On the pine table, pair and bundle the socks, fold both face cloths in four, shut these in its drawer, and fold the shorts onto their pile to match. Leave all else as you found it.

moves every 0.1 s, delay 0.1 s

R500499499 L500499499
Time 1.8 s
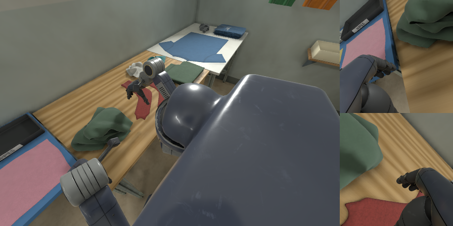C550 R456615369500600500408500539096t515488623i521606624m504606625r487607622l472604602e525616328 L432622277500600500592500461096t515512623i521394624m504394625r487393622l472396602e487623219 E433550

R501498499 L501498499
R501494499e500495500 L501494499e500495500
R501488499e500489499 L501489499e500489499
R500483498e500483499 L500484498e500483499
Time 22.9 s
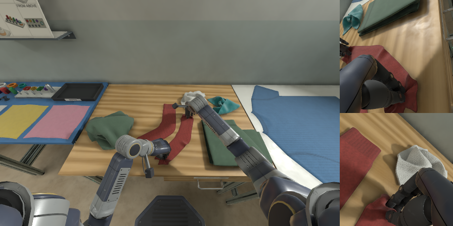C549 R528646375500600500500500600001t515531625i521548625m504548625r488547622l472549609e576613289 L492646307501600500413501450000t514460626i521451625m504449626r487453622l472450609e440633236 E500549

Rt504538482i498482491m501494495 Lt505461480i497519490m501513493
Li496517491
Lt507468483m502511494
Lm500512494
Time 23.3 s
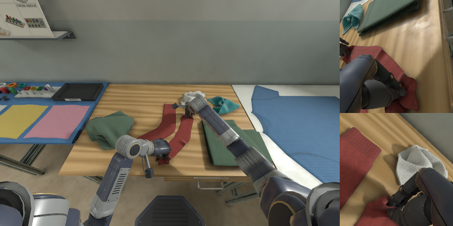C549 R527646375500600500500500600000t515536624i521548625m505548624r488547622l472549609e576613289 L492646307500600500413500450000t513450623i521453624m505450626r488453622l472451609e440633236 E500549

Rm500493496
hold
hold
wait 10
R501500500 L499500499
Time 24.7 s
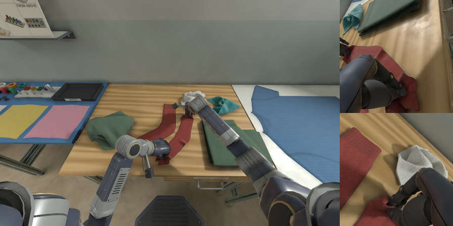C549 R527646375500600500500500600000t515536624i521548625m506549624r488547622l472549609e576613289 L492646307500600500413501450000t513450623i522453624m505450626r488453622l472451609e440633236 E500549

R501496500 L499496499
R501489499 L500490499
R500482499 L500483499
R499479500m499492496 L499480499
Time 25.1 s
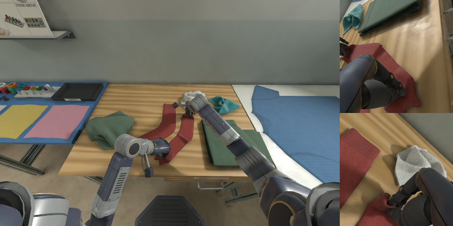C549 R528643374500600500501500600000t515536624i521549625m506549624r488547622l472549609e577612289 L492643306500600499413500450000t513450623i522453624m505449626r488453622l472451609e445633237 E500549

R496479502 L497479501
R491479506i498480490e498485516 L492479506e544496512
R487479510 L487480511t502507502i499496501m499500499r500496500l500496500e549493518
R484479513 L484480513e546490525
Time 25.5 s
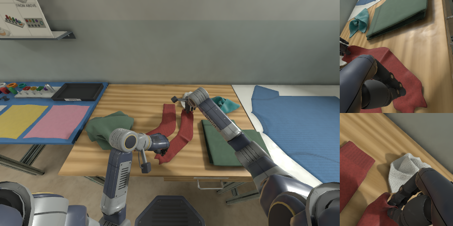C549 R525634377500600500501500600000t514537624i521549625m505549624r488547622l472549609e575606296 L489634309501600500413500450000t513450623i522453625m505449626r488453622l472451609e462632243 E500549

R481480514 L481481515t501507501i500497501
R484485512 L484485512t502500499i500502500m500502499e517492528
R489490508 L489490508501500501500t502501499i501501500m500502499e489501521
R494494504 L494495504t501504500i501499501m500501500e481504511
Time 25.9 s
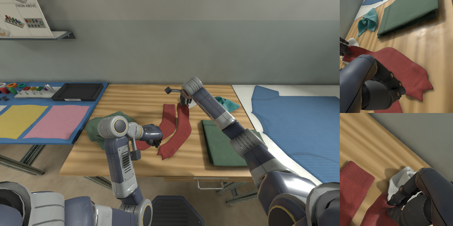C549 R519627382500600500501500600000t514537624i521549625m505549624r488547622l472549609e571601302 L483627314501600499413500450000t512451622i522451625m503449626r488449622l472447609e472629252 E500549

L498499500500500500500t501506501i501496501m500499500e490502503
Li501496501
Lt500503500i501496501m499499500
Lt500502500i502496501
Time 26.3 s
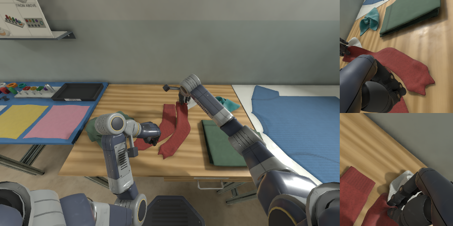C549 R517626383500600500501500600000t514537624i521549625m505549624r488547622l472549609e570599303 L481626315500600500413500450000t512453622i522453625m503449626r488449622l472447609e467630255 E500549

Lt500502500
L500500499t500504500i502494502m499498501r500499500l500499501
L502501500500499500500t499516502i503484504m499487503r499487501l497488503
L506503501500497499500t499533503i503467505m498471503r498475502l498479503
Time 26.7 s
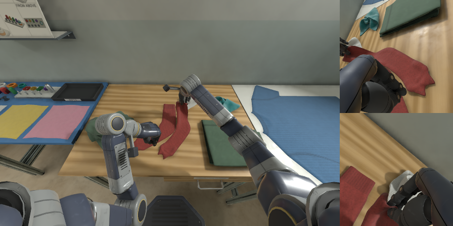C549 R517626383500600500501500600000t514537624i521549625m505549624r488547622l472549609e570599303 L481626315500600500413500450000t512454621i523453625m502448626r487448622l472446609e467630255 E500549

L509505501501495499500t500536502i502464502m500472501r499470500l501470499
L511506502501494499500t501526500i500473499m501478499r501482499
L512506503501494499500t502512499i499485497m502489497r502491498l502487498
L512506502501494499500i497493498m502495498r501495499l501495499
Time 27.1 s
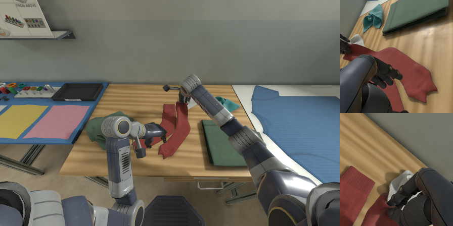C549 R517626383500600500501500600000t514537624i521549625m505549624r488547622l472549609e570599303 L486628317501600501418501443060t512491624i525417629m502417628r487419622l472415610e465631251 E500549

L511507502501494499500t502500500i498498498
L510507502501494499500t501500501i498500499
L509507501501494499500
L508508501501494499500m500501499
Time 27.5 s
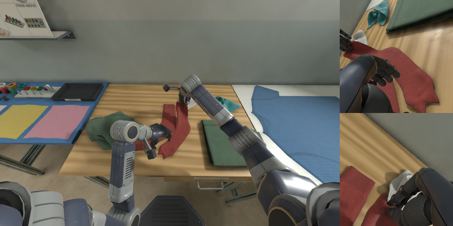C549 R517626383500600500501500600000t514537624i521549625m505549624r488547622l472549609e570599303 L491632318502600502423503436064t514493624i522414626m503414626r487415622l473412609e461632247 E500549

L507509501501494499500t501499500
L507508500501493499500t501499500i499501499m501501499
L506508499501493499500m501500500
L505509499501495499500
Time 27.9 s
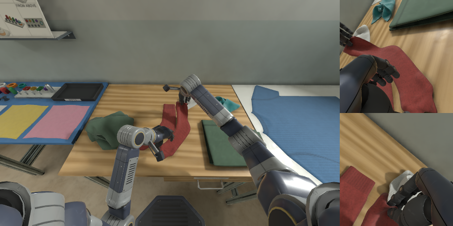C549 R517626383500600500501500600000t514537624i521549625m505549624r488547622l472549609e570599303 L494636319503600503431505428063t514492624i521415625m504415625r487415622l473412609e455633242 E500549

L504509499500497500500
L504510499500498500500
L504510500500498500500
L503510499500498500500
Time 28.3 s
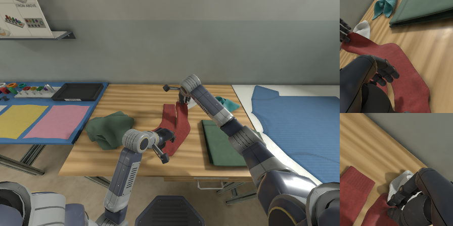C549 R517626383500600500501500600000t514537624i521549625m505549624r488547622l472549609e570599303 L496640319503600504434505425063t514492624i521415625m504414625r487415622l473412609e452633240 E500549

L502509499
L501509499501499500500
L501508499
L500507499
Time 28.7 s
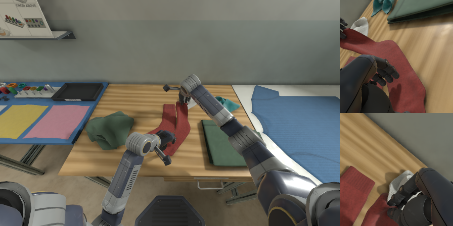C549 R517626383500600500501500600000t514537624i521549625m505549624r488547622l472549609e570599303 L497644319503600504435505424063t514492624i521415625m504414625r487415622l473412609e448633239 E500549

L500506499
L500504499
L500503499
hold
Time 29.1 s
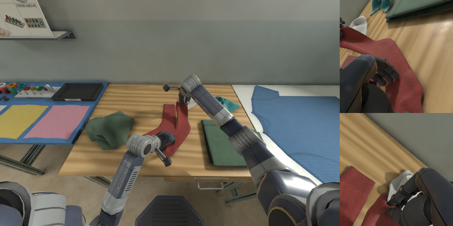C549 R517626383500600500501500600000t514537624i521549625m505549624r488547622l472549609e570599303 L497646319503600504435505424063t514492624i521415625m504414625r487415622l473412609e446633238 E500549

Lt501499501
Lt502499501
hold
L499504499500500499500
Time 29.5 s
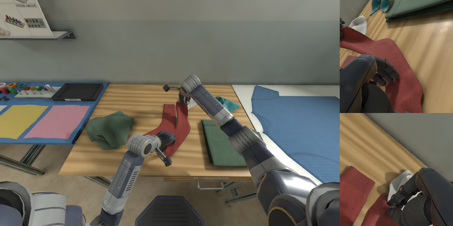C549 R517626383500600500501500600000t514537624i521549625m505549624r488547622l472549609e569599303 L497646319503600504435505424063t514492624i521415625m504414625r487415622l473412609e447633238 E500549

hold
Lt503499500
Lt502496500i500506500m500505500r500505500l500505500
hold
Lt501495500m500505500r500505500
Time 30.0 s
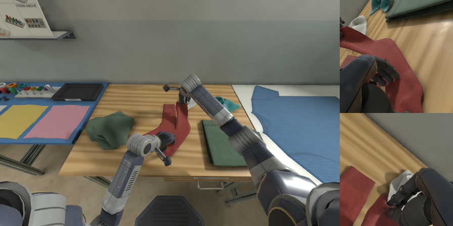C549 R517626383500600500501500600000t514537624i521549625m505549624r488547622l472549609e569599303 L497646319503600503435505424061t514492624i521416625m504415625r487415622l473414609e447633238 E500549

Lt501495500i500505500m500505500r500505500l500504500
Li500505500m500505500r500505500l500504500
L500503500t501495500i500505500m500505500r500505500l500504500
Lt501494500i500505500m500505500r500505500l500504500
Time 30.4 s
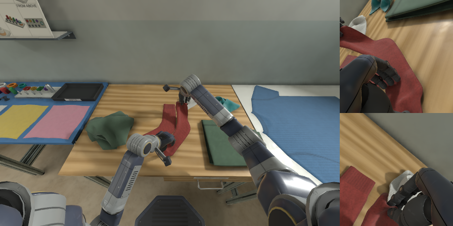C549 R517626383500600500501500600000t514537624i521549625m505549624r488547622l472549609e570599303 L497646319503600503435505424053t514491624i521424625m504422625r487422622l473420609e447633238 E500549

Li500505500m500505500r500505500l500504500
Lt501494500i500504500m500505500r500505500l500504500
Lt501494500i500505500m500505500r500505500l500504500
Lt501493500i500504500m500505500r500505500l500504500
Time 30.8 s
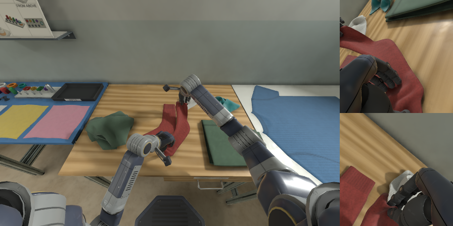C549 R517626383500600500501500600000t514537624i521549625m505549624r488547622l472549609e570599303 L497646319503600503435505424045t514489624i521429625m504428625r487429622l473425609e447633238 E500549

Li500504500m500505500r500505500l500505500
Lt501493500i500505500m500505500r500505500l500505500
Lm500505500r500505500l500505500
Lt501493500i500505500m500505500r500506500l500505500
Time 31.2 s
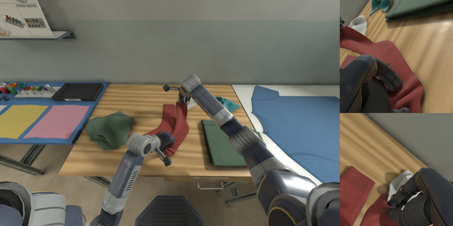C549 R517626383500600500501500600000t514537624i521549625m505549624r488547622l472549609e570599303 L497646319503600503435505424035t514485624i521436625m504435625r487436622l472431609e447633238 E500549

Li500505500m500505500r500506500l500505500
Lt501494500i500505500m500506500r500506500l500506500
Lt501494500i500505500m500506500r500506500l500506500
Lt501494501i500505500m500506500r500506500l500506500
